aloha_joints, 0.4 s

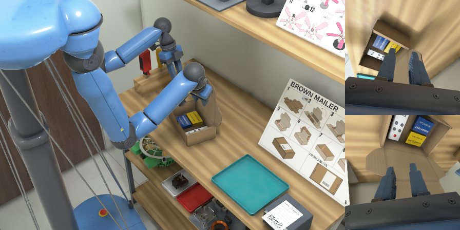R joints -4 6 117 19 -101 -16, 511 -119 218, 31 33 -89, -48 86 15, 28. L joints -3 15 100 17 -107 -63, 533 128 178, 10 -28 -95, 95 30 2, 28. Torso joints 769. Base. Camera -145 -1256 1282, 32 69 -65, 89 -46 -5
[-0.058, 0.255, 1.749, 0.292, -1.866, -1.106, 0.30, -0.062, 0.105, 2.036, 0.326, -1.771, -0.283, 0.30, 0.769, 0.000, 0.000, 0.000]

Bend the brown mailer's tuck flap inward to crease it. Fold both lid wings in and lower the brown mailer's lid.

[-0.039, 0.387, 1.586, 0.405, -1.937, -1.422, 0.30, 0.123, 0.174, 1.911, 0.691, -1.790, -0.801, 0.30, 0.769, 0.000, 0.000, 0.000]
